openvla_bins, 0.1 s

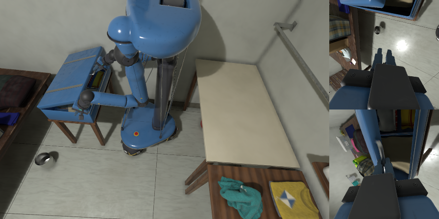R -537 -313 1276, -79 33 51, 61 48 63, 10. L -561 30 1060, -59 45 67, 81 37 46, 14. Base. Camera 1215, 10 -58 -81

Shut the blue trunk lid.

132 136 139 128 128 128 18 128 128 128 128 128 128 39 128 128 128
